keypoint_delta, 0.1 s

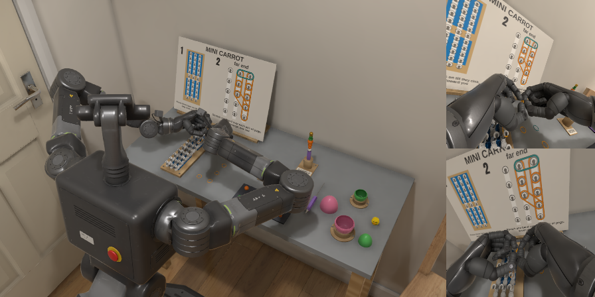R -105 1051 1216, -52 64 57, 74 0 67, 0, tips 18 41 106, 19 50 108, 6 45 62, -10 43 56, -22 42 51. L -105 1047 1216, 86 36 -37, -46 24 -85, 0, tips 17 -34 106, 19 -55 108, 6 -43 74, -10 -40 66, -21 -39 60. Base. Camera 1132, -4 69 73, 100 5 0

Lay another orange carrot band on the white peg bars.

R500500500501500500501500500t501510494i502489492m500500500r500500500l500500500 L499500498t500500500i501505499m500500500r500500499l500500500
